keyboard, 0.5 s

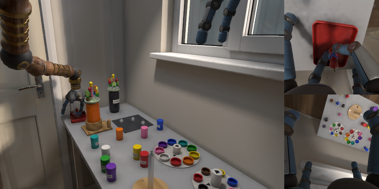R 232 1 425, 0 100 0, -14 0 99, 195, tips 0 -110 179, 109 0 179, 0 109 179, -109 0 179. L -417 502 1154, -1 100 1, -25 0 -97, 13, tips 0 16 178, 116 0 177, 0 -16 179, -115 0 177. Base. Camera 528, 0 30 95, 100 -1 0

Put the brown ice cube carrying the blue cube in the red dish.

L> f3 x13
